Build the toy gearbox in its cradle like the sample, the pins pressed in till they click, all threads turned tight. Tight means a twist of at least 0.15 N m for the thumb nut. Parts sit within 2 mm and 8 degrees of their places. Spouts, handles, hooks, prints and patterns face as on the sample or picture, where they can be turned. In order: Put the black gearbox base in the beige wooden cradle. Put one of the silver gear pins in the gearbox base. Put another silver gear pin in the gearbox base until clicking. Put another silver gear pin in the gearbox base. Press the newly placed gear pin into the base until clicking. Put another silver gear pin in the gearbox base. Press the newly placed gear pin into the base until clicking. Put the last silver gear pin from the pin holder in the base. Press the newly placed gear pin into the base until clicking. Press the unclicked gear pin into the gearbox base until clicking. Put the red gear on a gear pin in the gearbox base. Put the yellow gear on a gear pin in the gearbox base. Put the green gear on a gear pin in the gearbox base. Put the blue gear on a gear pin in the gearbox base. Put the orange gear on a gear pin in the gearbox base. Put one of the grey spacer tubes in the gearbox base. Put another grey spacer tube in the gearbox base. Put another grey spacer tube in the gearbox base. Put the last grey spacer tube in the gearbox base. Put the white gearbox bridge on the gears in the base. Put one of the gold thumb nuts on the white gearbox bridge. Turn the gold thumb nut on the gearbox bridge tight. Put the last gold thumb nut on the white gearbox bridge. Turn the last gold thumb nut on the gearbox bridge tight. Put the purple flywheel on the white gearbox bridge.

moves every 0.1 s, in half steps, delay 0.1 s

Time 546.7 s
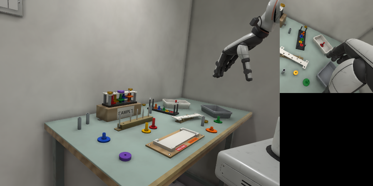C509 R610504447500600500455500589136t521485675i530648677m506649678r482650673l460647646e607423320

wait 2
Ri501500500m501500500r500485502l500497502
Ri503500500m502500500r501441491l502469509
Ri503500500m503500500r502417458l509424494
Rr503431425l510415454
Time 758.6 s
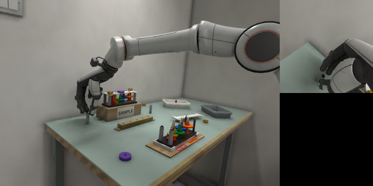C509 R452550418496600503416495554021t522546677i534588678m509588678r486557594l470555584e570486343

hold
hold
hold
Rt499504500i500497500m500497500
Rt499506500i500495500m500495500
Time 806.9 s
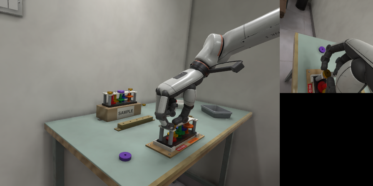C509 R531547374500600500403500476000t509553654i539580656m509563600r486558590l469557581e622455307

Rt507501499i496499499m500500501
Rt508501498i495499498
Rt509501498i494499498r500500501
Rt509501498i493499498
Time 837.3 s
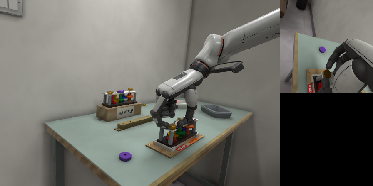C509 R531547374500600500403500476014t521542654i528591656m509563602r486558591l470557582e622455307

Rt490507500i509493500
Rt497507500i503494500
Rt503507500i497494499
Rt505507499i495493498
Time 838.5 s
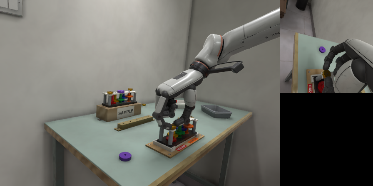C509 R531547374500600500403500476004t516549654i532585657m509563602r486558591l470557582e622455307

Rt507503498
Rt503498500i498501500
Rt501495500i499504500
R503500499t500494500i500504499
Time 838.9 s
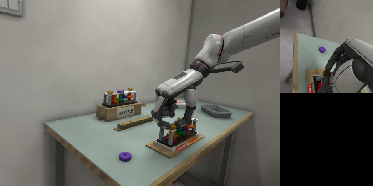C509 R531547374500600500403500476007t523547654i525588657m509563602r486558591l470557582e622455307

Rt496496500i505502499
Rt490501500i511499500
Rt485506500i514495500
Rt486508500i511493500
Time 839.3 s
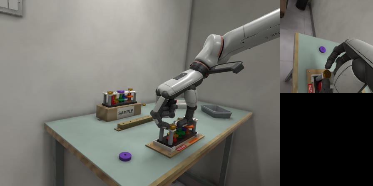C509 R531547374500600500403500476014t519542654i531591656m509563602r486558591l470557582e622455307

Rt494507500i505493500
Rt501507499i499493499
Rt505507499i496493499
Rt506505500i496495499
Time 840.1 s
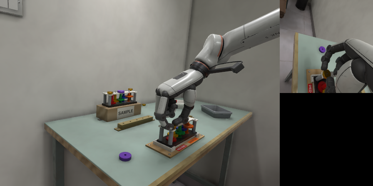C509 R531547374500600500403500476000t510552655i538581657m509563602r486558591l470557582e622455307

Rt509501499i494499498
Rt510501499i494498498
Rt509502499i494497498
Rt508503498i495496498
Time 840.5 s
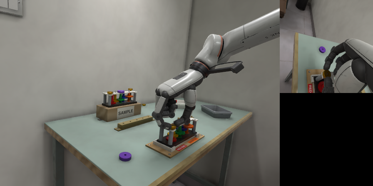C509 R531547374500600500403500476005t517548654i531586657m509563602r486558591l470557582e622455307

Rt505499500i497500500
Rt503496500i499503500
Rt501495500i500504499
Rt497496500i502503499
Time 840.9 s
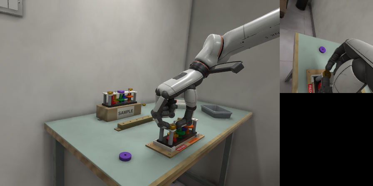C509 R531547374500600500403500476009t524546654i525588657m509563602r486558591l470557582e622455307

Rt491499500i508500500
Rt486504500i513496500
Rt486507500i514493500
Rt491507500i508493500
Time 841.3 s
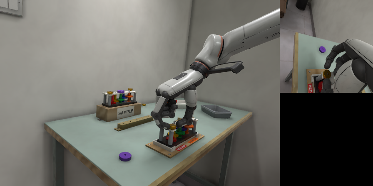C509 R531547374500600500403500476012t515543654i534590656m509563602r486558591l470557582e622455307

Rt498507499i501494499
Rt503507499i496494498
Rt505507499i495494498
Rt505504499
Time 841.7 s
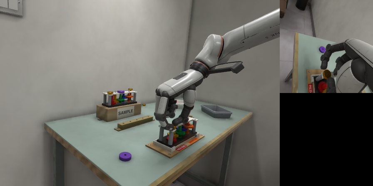C509 R531547374500600500403500476000t508552654i540581655m509563602r486558591l470557582e622455307

Rt505502499i497498499
Rt506501499i496499499
Rt508501499i495499499
Rt509501499i494499499
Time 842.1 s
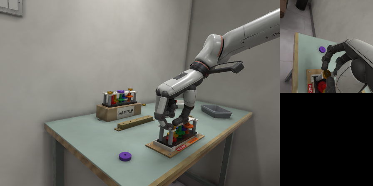C509 R531547374500600500403500476000t510552654i537582656m509563602r486558591l470557582e622455307

Rt510501498i494499498
Rt510502498i494498498
Rt509503498i495497498
R502500501t507503499i496496498
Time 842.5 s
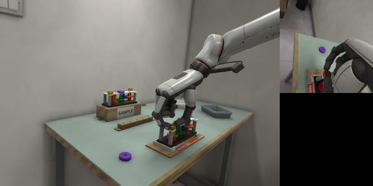C509 R531547374500600500403500476005t519548654i530586657m509563602r486558591l470557582e622455307

Rt503497500i497502499
Rt501495500i499504499
Rt499495500i501504500
Rt494497500i506502500
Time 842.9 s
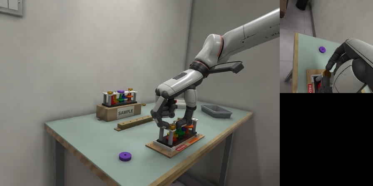C509 R531547374500600501403500476010t524545654i525589656m509563602r486558591l470557582e622455307

Rt488502500i511498500
Rt485506500i514494500
Rt488508500i510493500
Rt496507500i504493500
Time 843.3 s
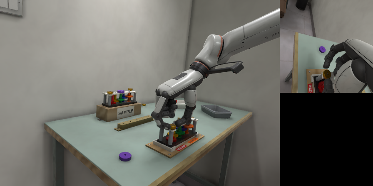C509 R531547374500600500403500476010t512545654i537589656m509563602r486558591l470557582e622455307

Rt502507500i498493499
Rt505507499i495493498
Rt505504500
Rt505503499i497498499
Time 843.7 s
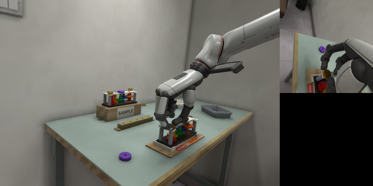C509 R531547374500600500403500476000t508553654i539580656m509563602r486558591l470557582e622455307

Rt506502499i497498499
Rt507501498i495499498
Rt509500498i494499498
Rt510500499i493499498
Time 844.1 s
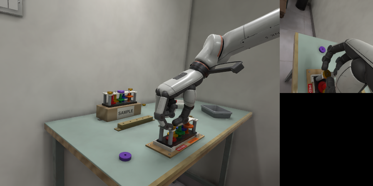C509 R531547374500600500403500476000t510552654i536582656m509563602r486558591l470557582e622455307

Rt511501499i494498498
Rt510502499i495497498
Rt509503499i496496498
Rt505503499i498496498
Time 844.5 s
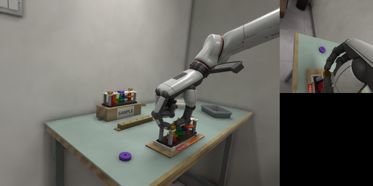C509 R531547374500600500403500476006t519548654i528586657m509563602r486558591l470557582e622455307

Rt503500500i499500499
Rt502496500i500504499
Rt501495500i499505499
hold
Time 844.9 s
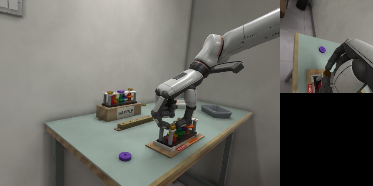C509 R531547374500600500403500476009t523546654i526588656m509563602r486558591l470557582e622455307

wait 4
Rt501499501i500500501m500500502r500499502l500499501
Rm500499504l500499502
Rm500500502r500499502
R500498500498500499500m500499502l500500502
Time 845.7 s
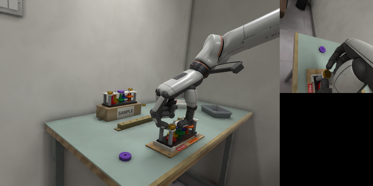C509 R531547374500600500403500476015t524541655i525592657m509563604r486557593l470556583e622455307

hold
R499500502
R502500501
hold
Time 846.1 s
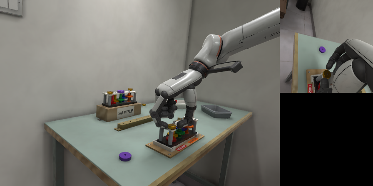C509 R531547374500600500403500476015t524541655i525592657m509562605r486557594l469556585e621455307

hold
Rt500502500i500497500
Rt500505500i500495500
Ri500495500
Ri500494500
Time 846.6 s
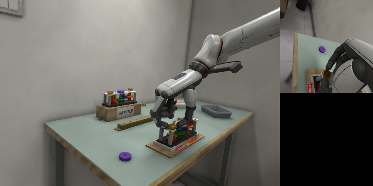C509 R531547374500600500403500476012t524543655i525590657m509562605r486557594l469556585e621455307

Rt500498499i500499499
Rt501504497i502493496m500500498r500500498l501500498
Rt502513494i503487493m500499495r500500496l501500496
Rt502519492i503482491r500500496
Rt502517493m500500495r500500496l501501496
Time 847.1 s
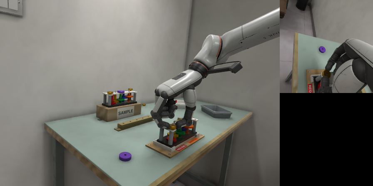C509 R531547374500600500403500476006t525546653i526586656m509561602r486557591l470556582e621455307

R503498499500510500500t502518493i503481491m500500495r500500496l501501496
R503498499500522500500i504481490r500500496
R504498500500528500500m500500496r500501496l500501497
R504498502500528500500t503518492m500500496r500501496l500501497
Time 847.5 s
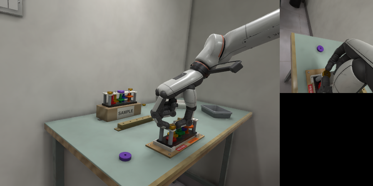C509 R531547374500600499401500486006t524547654i526586657m509561596r486557586l470557578e623455305

R504500500501528498500
R504500500503528499500m500501496r499501497l500501497
R504500500502528501500
R504500502500528500500m500502498r499502498l500501498
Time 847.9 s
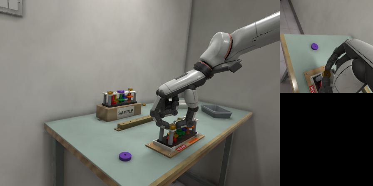C509 R531547374500600500400500507006t523547654i527586657m509562591r486558582l470558574e626455300

R504500502501528498500m500502498r500502498
R504500500501528498500
R504500500502528501500r500502499l500500499
R506502501502528501500
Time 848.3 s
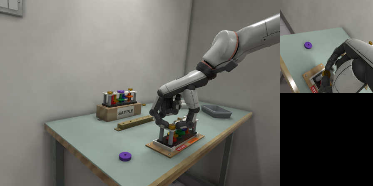C509 R531547374500600499404500527007t524547654i527586657m509564589r486560580l469559573e630455296

R506502501501528498500
R506502501499528497500
R506502501501528498500
R506502501501528498500
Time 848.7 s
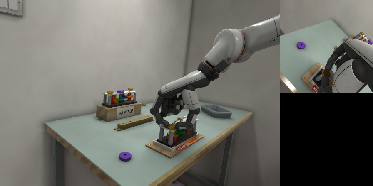C509 R531547374500600499412500547007t525547654i527586657m509564589r486561580l469559572e634455293

R508502502501528498500
R508502502501526498500
R506502501500520500500
R505502503500514500500t506517492
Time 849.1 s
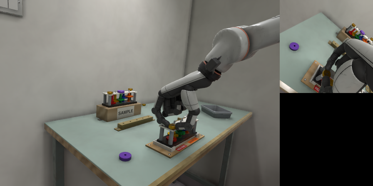C509 R531547374500600500422500563006t522547654i527586656m509564589r486561580l469559572e637456292

R507502504500512500500
R502500501500500500500
hold
hold
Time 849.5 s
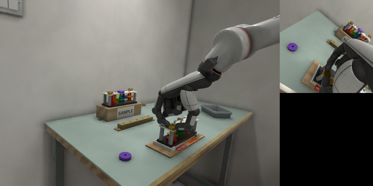C509 R531547374500600500424500565006t522547654i527585656m509564589r486561580l469559572e637456292

hold
hold
hold
hold
hold
Rt507518492
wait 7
Rt508518492i501482491
hold
hold
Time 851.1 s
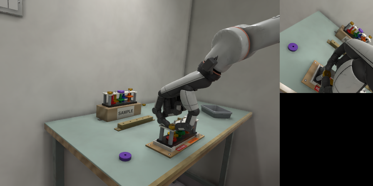C509 R531547374500600500424500565007t523546654i525585656m509564589r486561580l469559572e637456292

hold
hold
hold
hold
Ri503483492
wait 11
Rt508519491
hold
hold
hold
hold
hold
hold
hold
hold
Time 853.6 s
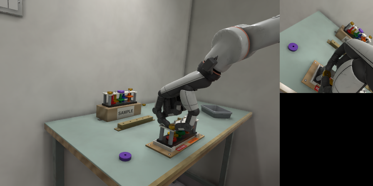C509 R531547374500600500424500565007t524546654i525585656m509564589r486561580l469559572e637456292

hold
hold
hold
hold
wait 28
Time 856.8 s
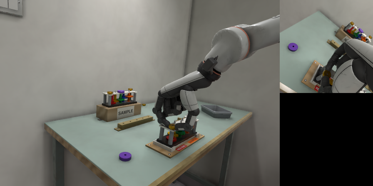C509 R531547374500600500424500565007t524546654i525585656m509564589r486561580l469559572e637456292

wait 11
Rt508520491i503484493
hold
hold
hold
hold
hold
R504500502
hold
hold
hold
hold
hold
R502498501500500500500
hold
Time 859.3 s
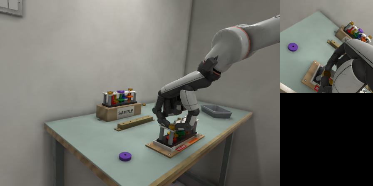C509 R531547374500600500424500565007t525546654i526585656m509564589r486561580l469559572e637456292

hold
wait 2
R502498501500500500500
hold
hold
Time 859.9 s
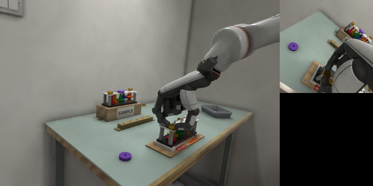C509 R531547374501600500423501564007t526546654i526585656m509564589r486561580l469559572e637456293

hold
Rt504512495i501490496
Rt501502499i500498499
Rt500499500i500501500
Rt500498500i500501500
Rt500498500i500502500
Rt500497500i500502500
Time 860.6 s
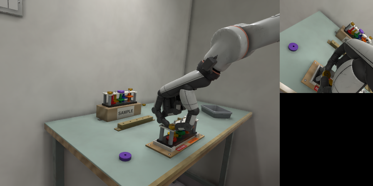C509 R531546374501600500423501564009t526544654i526587657m509564589r486561580l469559572e637456293

R503500499t499495500i499506499m500499505r500498503l501498503
R503500499t499498500i499505499m500498510r500496505l500498505
Ri499505499m500497511r500497509l501496506
Ri500501500m500500509r500499506l501498507
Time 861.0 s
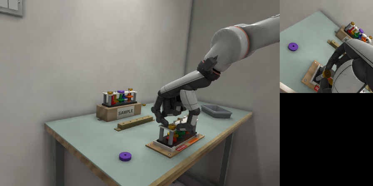C509 R531547374501600500424501565016t525540654i525592656m509563594r486559583l469557575e637456292

R502494501i500499500m500500506r500500503l501500505
R502482501499502502500i500498501m500501504r500500503l501501504
R502468501r500500503l501500503
R503458499r500500503
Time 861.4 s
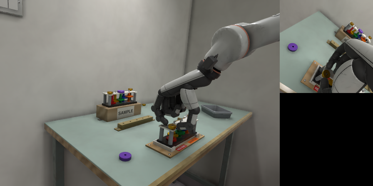C509 R531545374500600500424500565015t525541654i525593656m509562604r486557589l469556582e637456292

R503454499m500500501r500500503
R502464501l500500501
R502476501
R502490501500500500500
